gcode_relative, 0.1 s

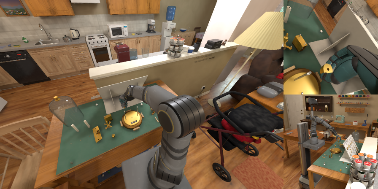R 480 79 187, -1 0 -100, 92 40 -1, 22, tips 13 21 105, 17 56 106, 3 56 105. Base. Camera 16 128 709, 68 -27 -68, -37 -93 0

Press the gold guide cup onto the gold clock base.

G91 G1 X-4.9 Y-6.3 Z-20.8 A-0.3 B0.1 C0.4 S7.3
